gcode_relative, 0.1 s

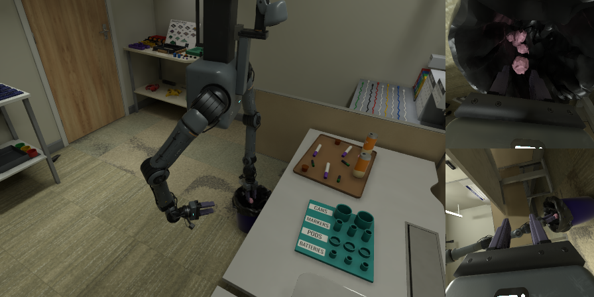R 32 -144 533, 78 62 -10, -8 -6 -100, 41. L 186 263 283, 19 -17 -97, 66 75 0, 43. Base. Camera 349 -1094 1581, -23 80 -56, 95 30 4

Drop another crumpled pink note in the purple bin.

T2 G91 G1 X0.0 Y0.0 Z0.0 A0.0 B0.0 C0.0 S60.2
